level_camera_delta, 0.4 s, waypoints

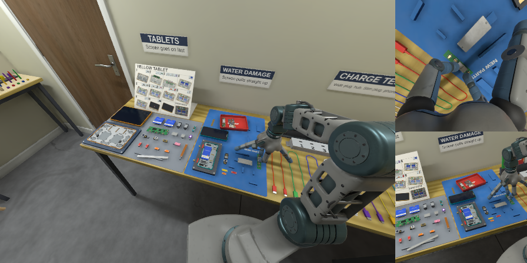R 317 598 410, 0 100 -1, 29 0 96, 17, tips 0 -18 158, 124 0 138, 0 18 157, -124 0 138. Base. Camera 633, 0 72 70, 100 0 0

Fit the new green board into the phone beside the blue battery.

R500513502500500501501t500500500i500500500r500500500 B500500500
